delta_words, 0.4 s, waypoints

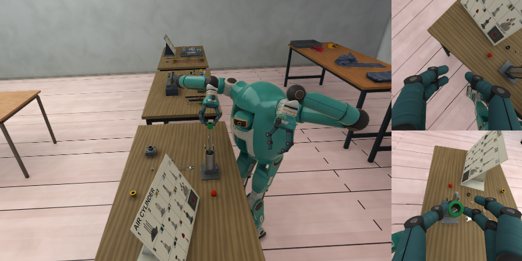R 53 641 1166, -9 71 -70, -98 -19 -6, 35, tips 0 -23 146, 12 40 146, -12 17 147. L 312 601 853, -31 91 -29, -67 2 74, 30, tips 0 24 146, 12 -23 147, -12 -23 147. Base. Camera 940, -2 51 86, 100 3 0

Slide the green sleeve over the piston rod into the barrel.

R left 6 down 1 near 44 tipright 1 close 15t500508498i500500500m500488495 L right 0 tipaway 0 close 1t500501500i500500500m500500500 B500500500
